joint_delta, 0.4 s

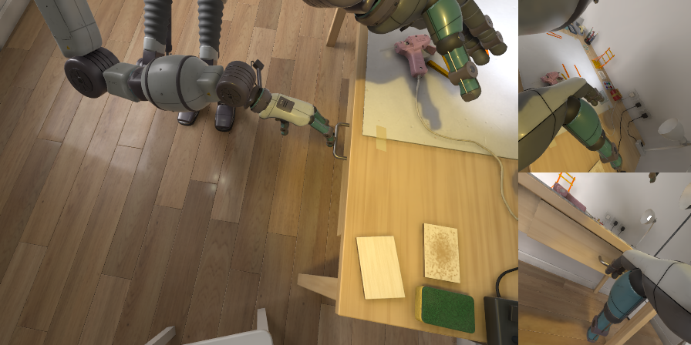R joints 62 -3 -79 101 15 -46 12, 377 476 -2, 9 42 -90, 20 88 43, 119, tips 21 -14 152, 30 130 153, 6 130 155. L joints 50 119 -28 140 -126 108 47, 438 664 396, 57 76 -32, 82 -49 29, 119, tips 21 13 152, 30 -130 154, 6 -130 154. Torso joints 286. Camera 761 396 723, -32 -4 -95, -17 99 1

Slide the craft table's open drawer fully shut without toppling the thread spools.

R513492493489504497511500t500500500i500500500m499507498 L500500499499499499499500
